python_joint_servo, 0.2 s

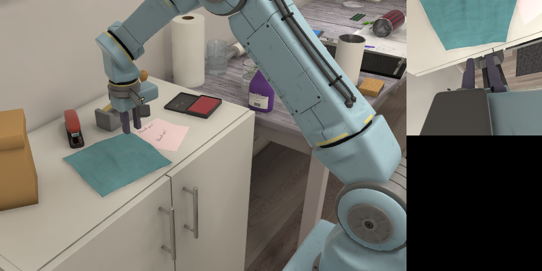R joints 1 39 -2 90 -14 59 -10, 622 -24 927, 0 0 -100, -17 -99 0, 19. Torso joints 494. Camera -26 582 1452, 50 -69 -53, -81 -59 0
arm.servo_j([0.019, 0.687, -0.037, 1.570, -0.246, 1.031, -0.173])
arm.gripper.move(0.019)
torso.move(0.494)

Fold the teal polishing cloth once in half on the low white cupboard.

arm.servo_j([-0.047, 0.782, -0.046, 1.437, -0.251, 1.077, -0.104])
